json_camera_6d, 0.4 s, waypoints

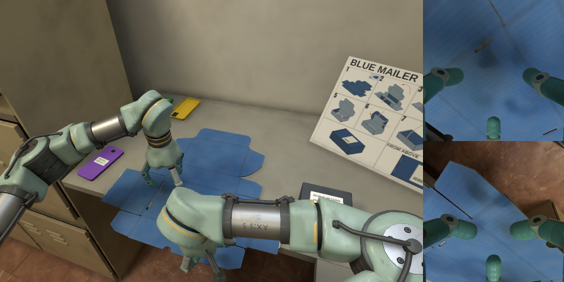R -14 239 609, 10 51 85, -99 1 11, 41, tips 0 -28 132, 25 14 133, -25 15 133. L -117 115 744, 7 77 63, 44 -59 68, 76, tips 0 46 147, 40 -23 147, -40 -23 146. Base. Camera 615, -5 -77 -64
{"right": {"position": [-0.014, 0.239, 0.609], "rotation": [-0.049, 0.858, -0.511, -0.994, 0.008, 0.109], "gripper": 0.041, "thumb": [0.000, -0.028, 0.132], "index": [0.025, 0.014, 0.133], "middle": [-0.025, 0.015, 0.133]}, "left": {"position": [-0.117, 0.115, 0.744], "rotation": [-0.898, -0.230, 0.376, 0.436, -0.593, 0.677], "gripper": 0.076, "thumb": [0.000, 0.046, 0.147], "index": [0.040, -0.023, 0.147], "middle": [-0.040, -0.023, 0.146]}, "base": [0.000, 0.000, 0.000]}

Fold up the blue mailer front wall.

{"right": {"position": [-0.070, 0.232, 0.608], "rotation": [0.191, 0.910, -0.368, -0.959, 0.253, 0.127], "gripper": 0.040, "thumb": [0.000, -0.028, 0.132], "index": [0.024, 0.014, 0.133], "middle": [-0.025, 0.015, 0.133]}, "left": {"position": [-0.081, 0.125, 0.779], "rotation": [-0.940, -0.187, 0.286, 0.339, -0.617, 0.711], "gripper": 0.076, "thumb": [0.000, 0.045, 0.146], "index": [0.040, -0.023, 0.147], "middle": [-0.040, -0.023, 0.147]}, "base": [0.000, 0.000, 0.000]}
